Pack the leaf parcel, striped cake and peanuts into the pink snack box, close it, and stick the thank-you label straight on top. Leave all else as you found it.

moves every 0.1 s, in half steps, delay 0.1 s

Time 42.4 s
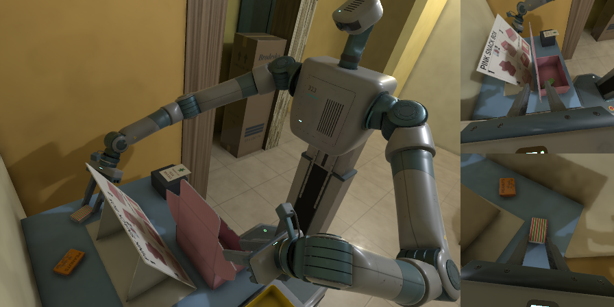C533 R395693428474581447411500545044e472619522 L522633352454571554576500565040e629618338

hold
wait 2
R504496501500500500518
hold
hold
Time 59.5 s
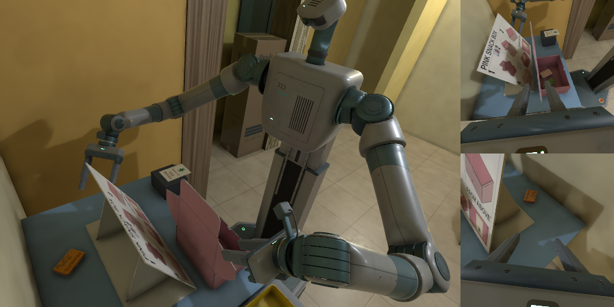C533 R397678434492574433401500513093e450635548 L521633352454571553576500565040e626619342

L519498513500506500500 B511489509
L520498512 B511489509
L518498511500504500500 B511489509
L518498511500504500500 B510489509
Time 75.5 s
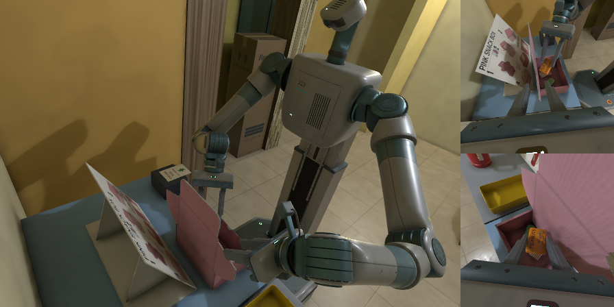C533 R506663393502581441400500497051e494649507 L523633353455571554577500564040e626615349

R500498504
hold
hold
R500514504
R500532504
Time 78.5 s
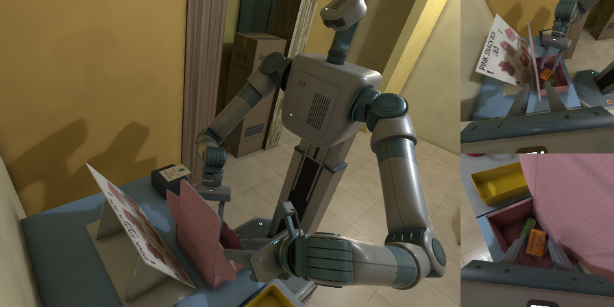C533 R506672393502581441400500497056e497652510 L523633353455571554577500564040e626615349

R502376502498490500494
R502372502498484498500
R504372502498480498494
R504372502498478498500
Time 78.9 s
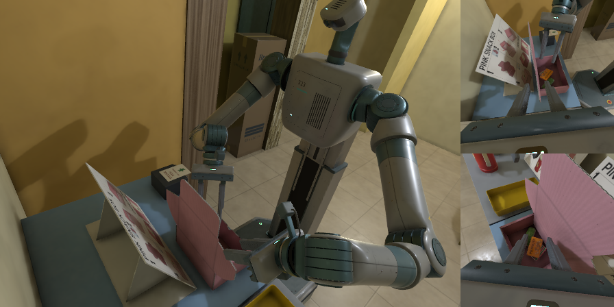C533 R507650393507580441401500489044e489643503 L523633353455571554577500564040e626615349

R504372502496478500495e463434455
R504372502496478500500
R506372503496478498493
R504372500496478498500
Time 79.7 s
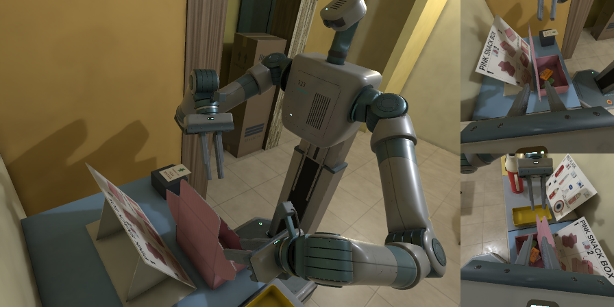C533 R505608390525578442408501461017e476614489 L523633353455571554577500564040e626615349

R432462431496474498493e497438457
R428506427494474499500e509464461
R435544434494474499497
R457580459494476499500
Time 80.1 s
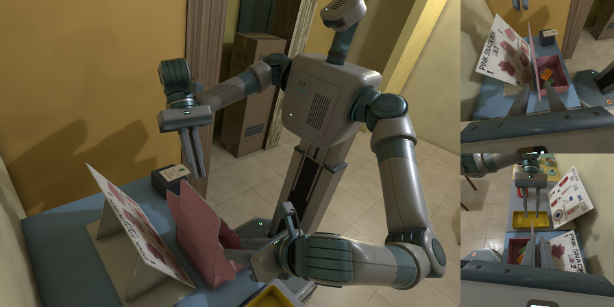C533 R493606377536576446416501446003e477606482 L523633353455571554577500564040e626615349

R478600481494478499495
R492596497496484500500
R500578504496488500500
R502544504
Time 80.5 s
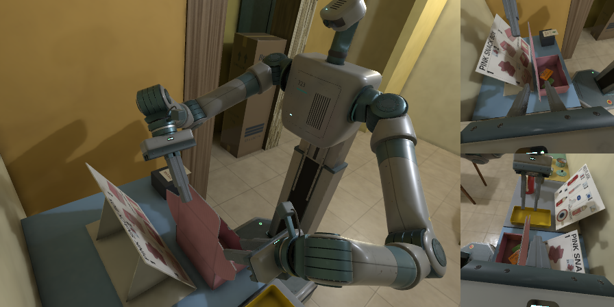C533 R491622375543574449423501437000e479612483 L523633353455571554577500564040e627615349

hold
hold
hold
hold
hold
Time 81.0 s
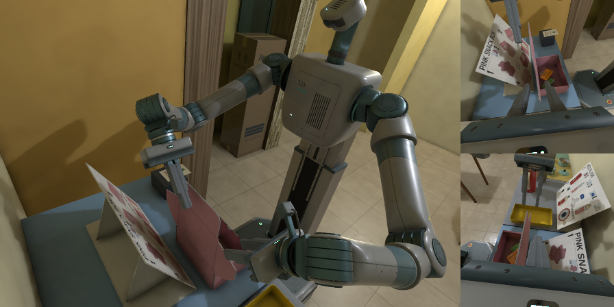C533 R491624375543574449423500436000e479613483 L523633353455571554577500564040e627615349

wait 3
L493510509
L484524516500500500497
R500498504 L470544529
L463554536500500500495
L463560542
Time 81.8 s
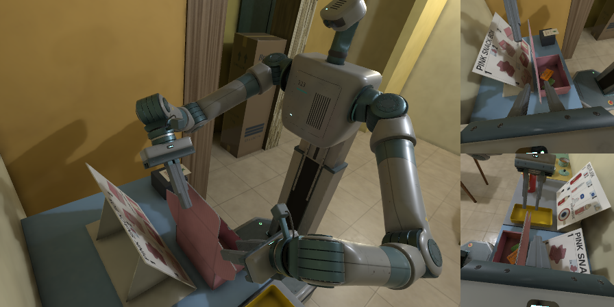C533 R491624375543574449423500436000e479613483 L519638356455571554577500564032e624618351

L464558546500500500495
L466556546
L466556546
L469550541
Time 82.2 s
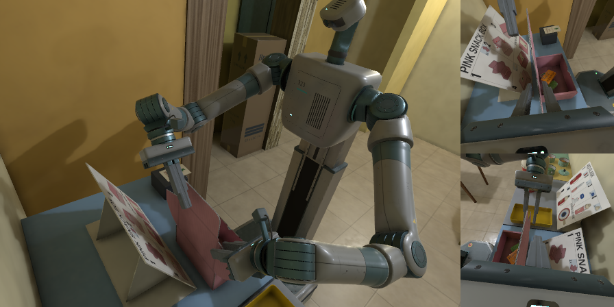C533 R491624375543574449423500436000e479613483 L513649363455571554577500564027e621624354

L476538533
L485522522
L495508511500500500497
hold
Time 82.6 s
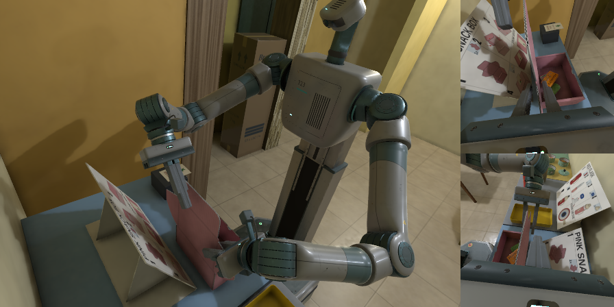C533 R490624375543574449423500436000e479613483 L509655368455571554577500564027e619627356

hold
hold
L500498502500500500476
hold
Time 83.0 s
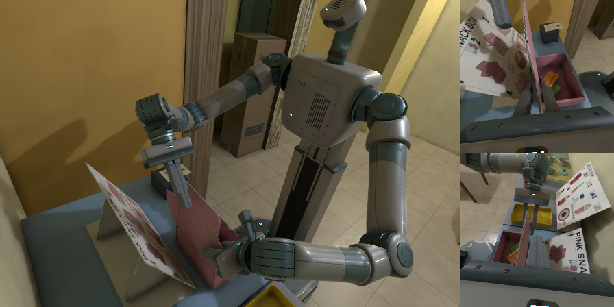C533 R491624375543574449423500436000e479613483 L509655368455571555577500564003e618627356

hold
hold
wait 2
R521498511
R542498519
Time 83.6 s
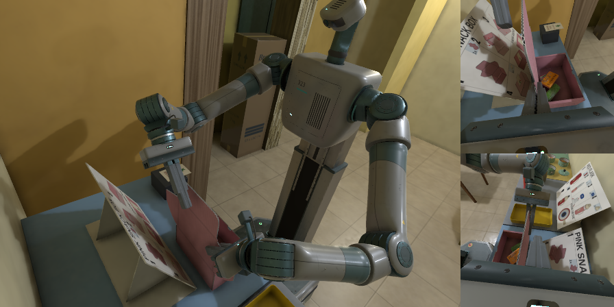C533 R491624375543574449423500436000e479613483 L509655368455571555577499564003e618627356

R560504535e508536517
R567510546e511546525
R566526552e512554532
R563544550e514558536 L500498502500498500500
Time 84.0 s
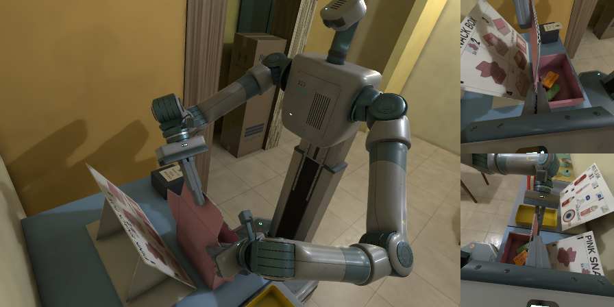C533 R502626381542574448423499436000e480621488 L509655368455571555578501563003e619627356

R551564542e518560536
R537572531
R520570517502498500500
R509560509
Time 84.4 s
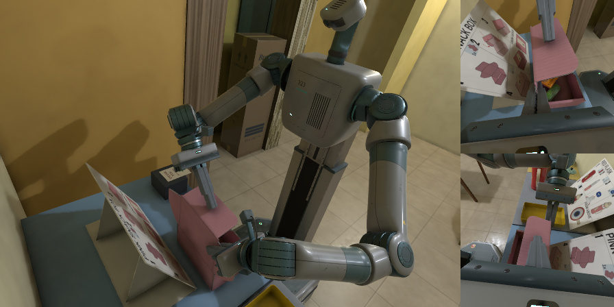C533 R508635386542574448423499437000e482629494 L509655368455571554578501563003e619627356

R502542504
R500520504
R491490509
R478464519500500498500
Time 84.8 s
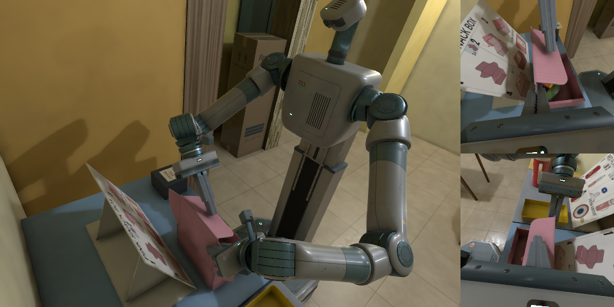C533 R509640387543574448423499436000e484632496 L509655368455571555578500563003e618627356

R456434531
R437418541498500498500
R412436542498500498500e463460522
R393470540496500498500e468472528
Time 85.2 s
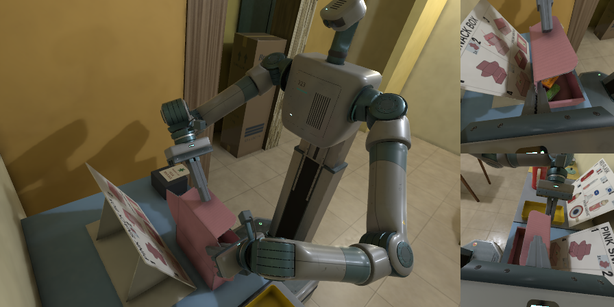C533 R501630392543573448423500436000e479628498 L509655368455571554577500564003e618627356

R379506536
R375524531496500498500
R387548533496500498500
R407574535
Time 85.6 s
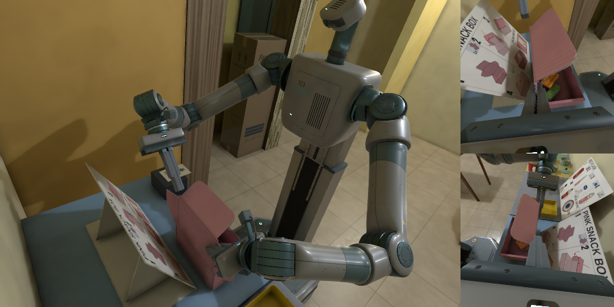C533 R477632398545571446423500436000e473623506 L509655368455571554577500564003e619627356

R439600539
R465612540e517546540
R496606548e525556547
R520586553
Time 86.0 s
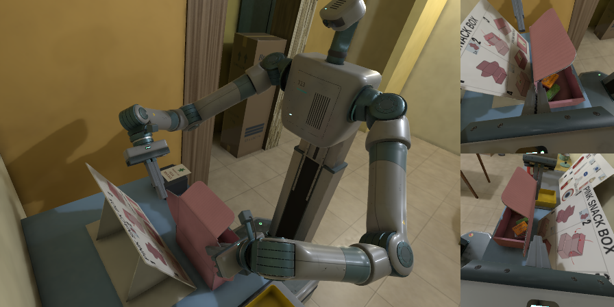C533 R469651405545571446423500436000e475630514 L509655368455571554577500564003e619627356

R550552556
R571522549500502500500
R589506529500504498500
R596502503502510498500
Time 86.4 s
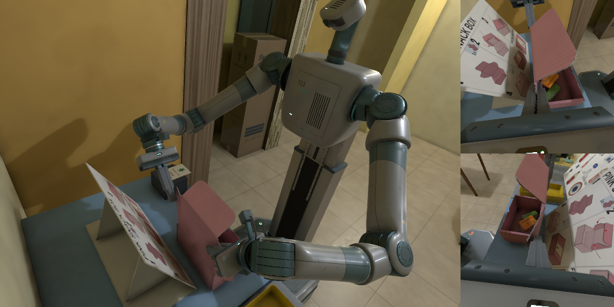C533 R479657413544571444422499437000e479639525 L509655368456571555578500563003e618627356

R590500470502514498500
R577500445500516500500e533530460
R553498426500518500500
R530498419500516500500
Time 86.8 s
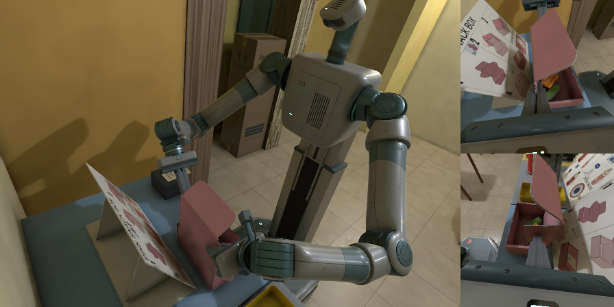C533 R492658406538571441416500445000e485644521 L509655368455571555577500563003e618627356

R509496425500514498500
R495496437498510500500
R493496461498508500500
hold
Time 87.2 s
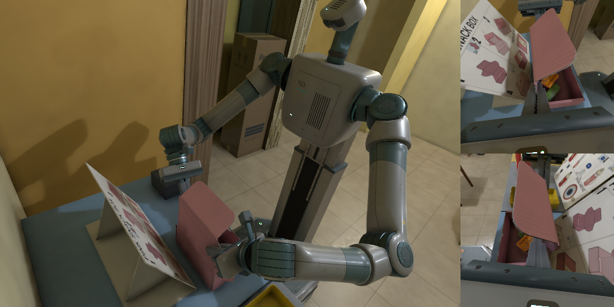C533 R493658394535571439413500451000e486643512 L509655367455571554576500564003e619627356

hold
hold
hold
R497498522498494500500
R492498547498488500500
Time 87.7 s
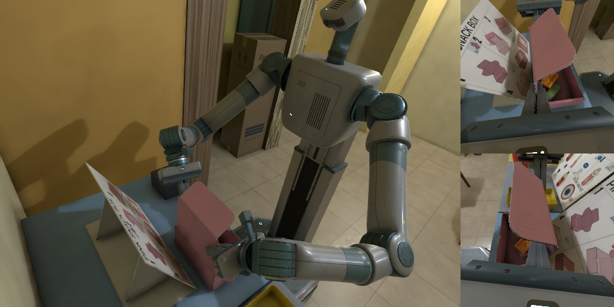C533 R493658394534571438412500452000e486643512 L509655367454571554576500565003e619627356

R486500585500480500500
R485500611500476500500e479498574
R499504623500476500500e488504585
R522508617500478500510e497512588
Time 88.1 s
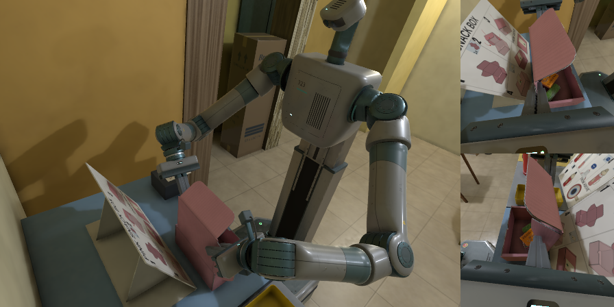C533 R491658408541571442418500442000e483644524 L509655368455571554577500564003e619627356

R558520591e515524574
R588532559500492500529
R603542516
R600550486
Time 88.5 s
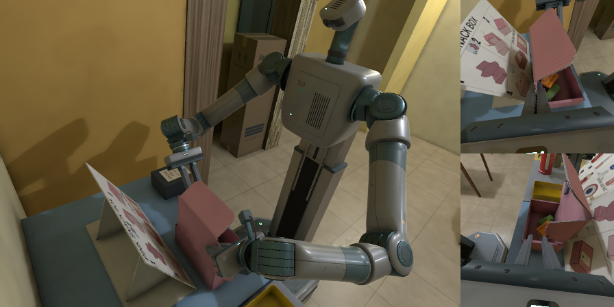C533 R501662422545571445423499436029e488649536 L509655368455571554577500564003e619627356

R580554467
R559556465
R538554470
R527548475
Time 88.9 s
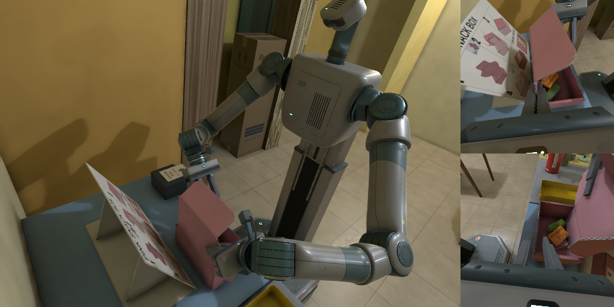C533 R514672417545571446423500436029e494655532 L509655368455571554577500564003e618627356

R516532486
R509514493
hold
hold
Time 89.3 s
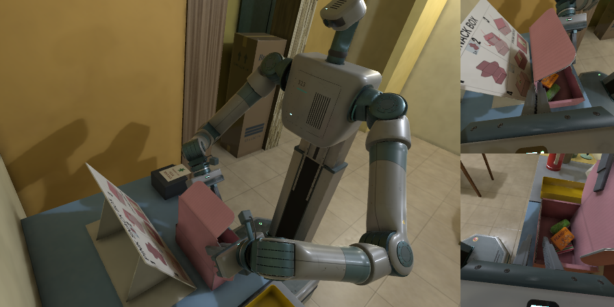C533 R517677414545571446423500436029e496656531 L509655368455571554577500564003e618627356

hold
R500498502500500500471
hold
hold
hold
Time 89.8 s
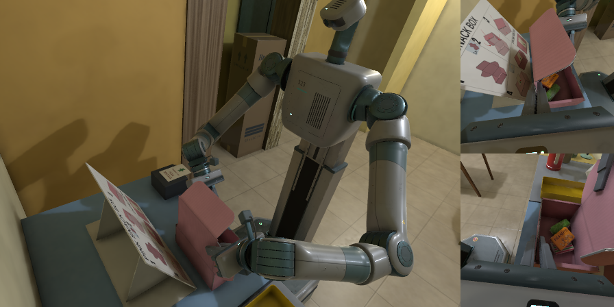C533 R517677414545571446423500436002e496656530 L509655368455571554577500564003e618627356

hold
hold
L502498502500500500512
hold
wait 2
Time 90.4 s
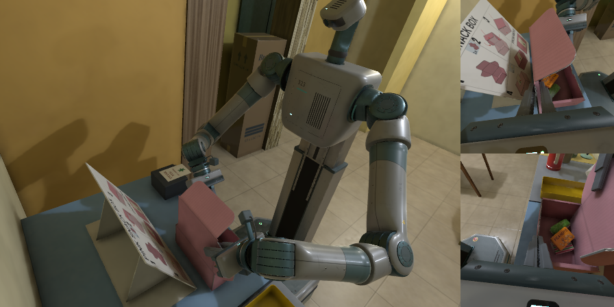C533 R517677414545571446423500436002e496656530 L509656368455571554577500564015e619627356

L504488497
L514474488
R502498502 L526450471
L540428454
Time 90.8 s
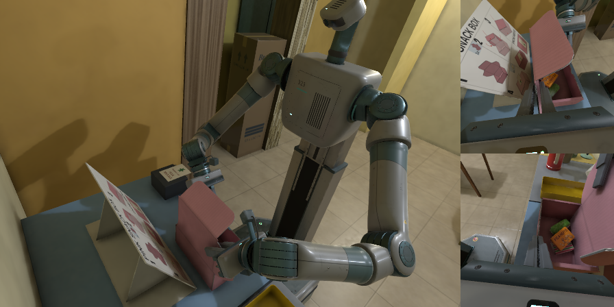C533 R517677414545571446423500436002e496656530 L511652366455571554577500564015e620625355

L542418439
L533424427
L515464429500500500494
L497520443
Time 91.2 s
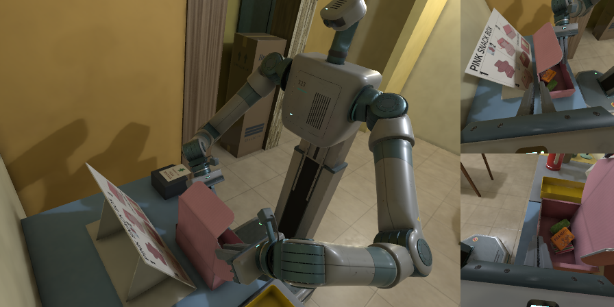C533 R517677414545571446423500436002e497656531 L516640354454570554577500564007e621617350

L496572467500500500493
L505600493
L526590517498500500500e528550521
L549556542
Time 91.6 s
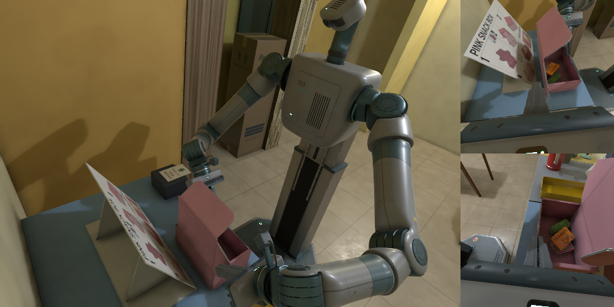C533 R517677414545571446423500436002e496656531 L517654350455570555577499564000e622622353

L557522561498498500500
L551508579
L527506592500494498500
L499498595500488500500
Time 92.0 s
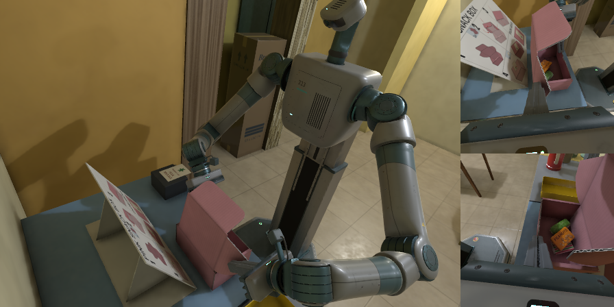C533 R517677414545571446423500436002e496656531 L525658359454571553576501565000e632626354

L469496589502484500500
L445496576502482500500
L429496554502484500500
L426498529502486500500
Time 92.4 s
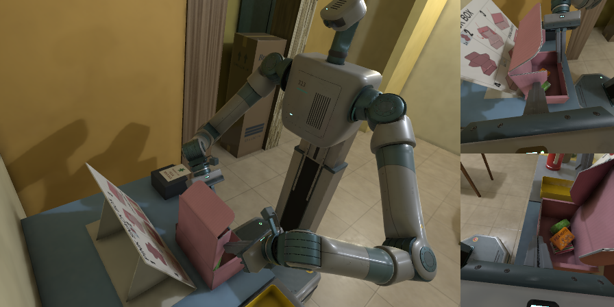C533 R517677414545571445423500436002e497656531 L518658374448571548568500573000e633631357

L430498510500490500500
L438498499500492500500
L454498495500494502500
L474496497
